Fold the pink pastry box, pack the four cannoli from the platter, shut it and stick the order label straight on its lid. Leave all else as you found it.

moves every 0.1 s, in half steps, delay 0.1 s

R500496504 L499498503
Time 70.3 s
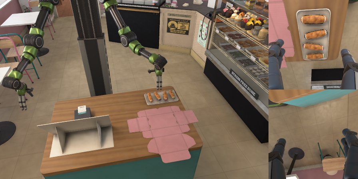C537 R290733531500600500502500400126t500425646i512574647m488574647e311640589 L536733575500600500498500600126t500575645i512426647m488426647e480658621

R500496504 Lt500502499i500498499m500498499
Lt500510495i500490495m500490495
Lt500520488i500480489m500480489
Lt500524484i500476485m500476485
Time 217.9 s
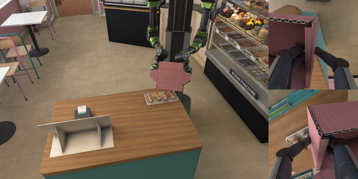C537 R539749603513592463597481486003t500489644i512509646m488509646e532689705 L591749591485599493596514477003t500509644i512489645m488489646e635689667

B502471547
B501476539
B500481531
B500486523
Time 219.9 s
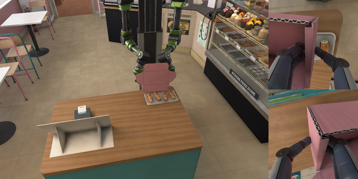C537 R501749595522592468598481511003t500489644i512509646m488509646e469689692 L554749596487599489599514502003t500509644i512489645m488489646e578689681

B501431512
B501431512
B501430512
B501431513
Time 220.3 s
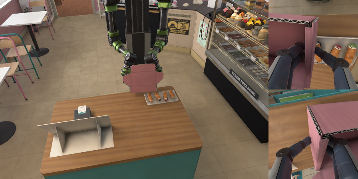C537 R475749592523592468597481514003t500489644i512509646m488509646e440689689 L528749596487599489599514506003t500509644i512489645m488489646e550689681

B501432512
B501435512
B501437511
B501440511
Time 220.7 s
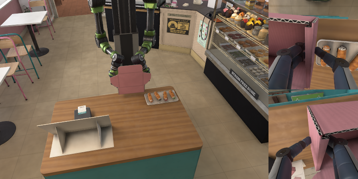C537 R450749589524592469596481518003t500489644i512509646m488509646e412689684 L503749594488599488599513509003t500509644i512489645m488489646e522689681

B501444510
B501449509
B501454508
Lt500477488m500526485 B501459508
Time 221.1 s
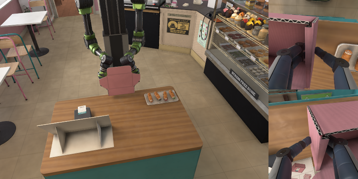C537 R430749585525592470596481521003t500489644i512509646m488509646e388689679 L482749592488599488598513512003t500509644i512489645m488489646e498689679

B500464507
B500470505
B500477504
Rt500523488i500475486m500476486 B500484503
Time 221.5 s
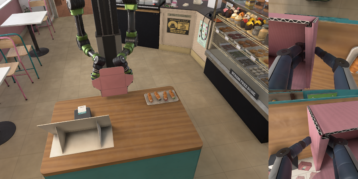C537 R416749583526592470595481523003t500489644i512509646m488509646e373689676 L469749591488599488598513514003t500510644i512489645m488490646e483689678

B500490502
hold
hold
hold
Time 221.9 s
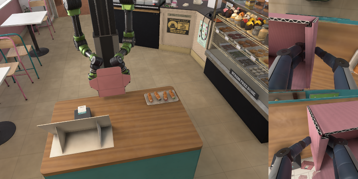C537 R412749582526592471595481523003t500489644i512509646m488509646e368689675 L465749590488599488598513515003t500510644i512489645m488490646e478689678

hold
hold
hold
R512508480 L513508480
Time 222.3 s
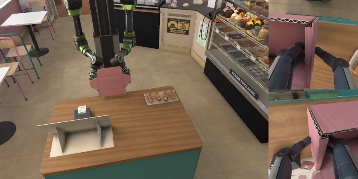C537 R413749582526592471595481523003t500489644i512509646m488509646e369689675 L466749590488599488598514515003t500510644i512489645m488490646e479689678

R530520460 L529520459
R541532445 L540532443
R541540445 L541540441497500499500
R537550451497502499500 L536548449497502499500
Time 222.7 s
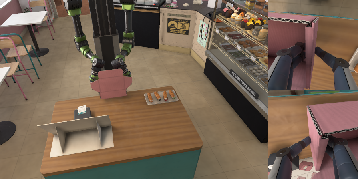C537 R417752577526592471595481523003t500489644i512509646m488509646e372690669 L469752585488599488598514515003t500510644i512489645m488490646e478688673

R530558460 L531556458
R521566472 L521564472
R512568482 L514568482497500499500
R506550493 L508550493
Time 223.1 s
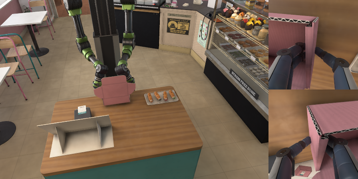C537 R422762569526592469596481522003t500489644i512509646m488509646e378689660 L475762576488599488598513514003t500510644i512489645m488490646e478687665

hold
hold
R499500503
hold
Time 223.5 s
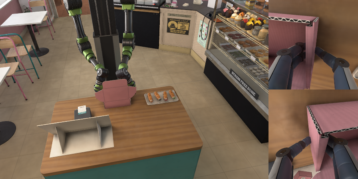C537 R423768567526592469596481522003t500489644i512509646m488509646e380688657 L476768575489598487598513514003t500510644i512489645m488490646e477686662

hold
Rt500512495i500487494m500487494 Lt500488495i500513494m500514494
Rt500499500i500499500m500499500 Lt500501500i500501500m500501500
Rt500499500i500501500m500501500 Lt500501500i500499500m500499500
Rt500498500i500502500m500502500 Lt500502500i500498500m500498500
Rt500497500i500503500m500503500 Lt500503500i500497500m500497500
Rt500491501i500510500m500509500 Lt500509500i500492500m500492500
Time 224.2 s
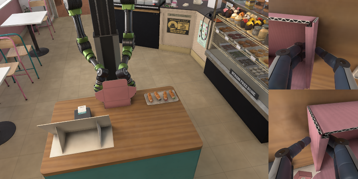C537 R423769568526592469596481523008t500486644i512511647m488512646e380688657 L476768575489598487598513514008t500512645i512487646m488487647e477686662

Rt500482501i500519500m500519500 Lt500518500i500483500m500483499
Rt500486501 Lt500518501i500483501m500483500
Rt500491500m500511500 Li500488500
Li500495500
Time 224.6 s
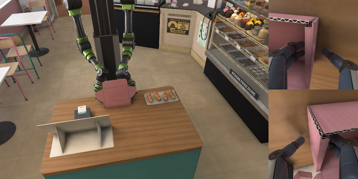C537 R423769567526592469596481523040t500471645i512528647m488528646e380688657 L476768575489598487598513514041t500530645i512471647m488472646e477686662

Lt500502500
Rt500499500
R500480500 L498480501
R500444500 L498444501
R501410502 L498412501
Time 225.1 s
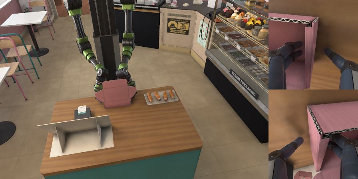C537 R423768567526592469595481523045t500469645i512531647m488530646e380689658 L476768575489598487598513514048t500533646i512469646m488468647e477686662

R499392503 L501394502
R490404508501512491500 L502406506494490507500
R478428515503532475500 L506432509481472516500
R465452520504550462500 L511458513474454525500
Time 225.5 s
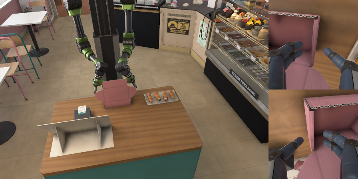C537 R423752568526591469596480521045t500469645i512531647m488530646e378689661 L476752575488598485598514515048t500533646i512469646m488468647e478687666

R458462523508558456500 L517468515469442531500
R456466519510562455500 L524472516470438533500
R456466515510562455500 L529476519472436533500
R459468510513562456500 L533478519473436530500
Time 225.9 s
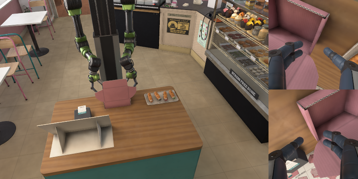C537 R417744571537585462590457490045t500469645i512531647m488530646e373689667 L478745577480591464585534539048t500533646i512469646m488468647e480689676

R459470505513562456500 L537480518476434531500
R461470498515564457500 L541482516478434530500
R461472494518564458500 L543482515480432531500
R463472487520562458500 L543484515482432531500
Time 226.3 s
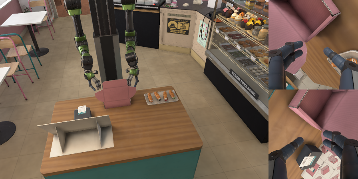C537 R410739571542578453565438456045t500469645i512531647m488530646e371689672 L484741579482581444557555561048t500533646i512469646m488468647e481690686

R463474482522562457500 L544486513485432532500
R464474473524560458500 L543490511487434533500
R464476469526560457500 L544490508487434533500
R465476460529558459500 L543494507490432534500
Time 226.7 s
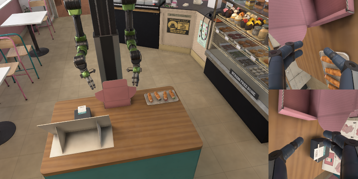C537 R404735569542574447531433432045t500469645i512531647m488530646e372689671 L491739581492573432523568570048t500533646i512469646m488468647e480689692

R464476452533556457500 L543494505492432533500
R464478441540552459500 L542496503492432535500
R465478432546546458500 L541498501495434536500
R470482441541534467500 L540502499496434538500
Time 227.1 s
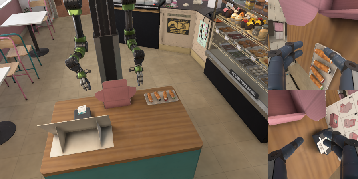C537 R398731561542573446489445417045t500469645i512531647m488530646e372689661 L499738581507568427480572566048t500533646i512469646m488468647e479689694

R482488464525520482500 L539504495498436539500
L536506492501436540500
R500496500502502499500 L535510491504438542500
L534514489506438543500
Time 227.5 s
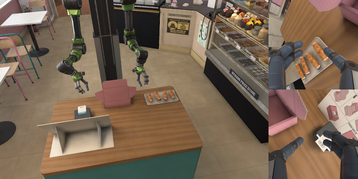C537 R393728552545576453464467412045t500469645i512531647m488530646e370687649 L507739580520571432436562546048t500533646i512469646m488468647e479689692

R501498502 L533522487509440546500
L531530481514440546500
L530540477516442547500
L529554476523446547500
